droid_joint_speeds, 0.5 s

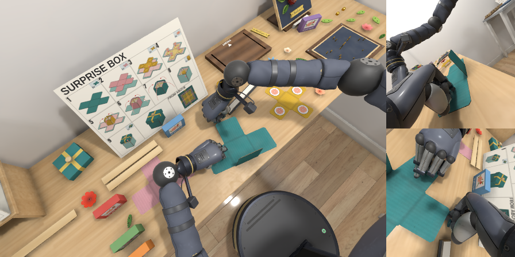R joints 73 10 -78 60 82 -70 -30, 595 12 16, -7 -25 -97, 21 94 -26, 0, tips 21 44 80, 18 48 125, 6 44 75, -10 40 66, -22 39 59. L joints 29 27 -24 84 100 -85 -76, 480 96 9, -7 -50 -86, 13 85 -51, 0, tips 21 -45 81, 17 -51 125, 6 -43 75, -10 -40 66, -23 -39 60. Torso joints 634. Base. Camera 377 252 653, 36 -20 -91, -61 -79 -6

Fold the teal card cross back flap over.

[0.00, 0.16, 0.13, 0.30, 0.09, -0.03, 0.15, 1.00, 0.000, 0.000, 0.000, 0.000, 0.000, 0.000, 0.000, 0.000, 0.000, 0.000, 0.000, 0.000, 0.000, 0.000, 0.000, 0.00, 0.00, 0.00, 0.00, 0.00, 0.00, 0.00, 1.00, 0.000, 0.000, 0.000, 0.000, 0.000, 0.000, 0.000, 0.000, 0.000, 0.000, 0.000, 0.000, 0.000, 0.000, 0.000, 0.001, 0.000, 0.000, 0.000]
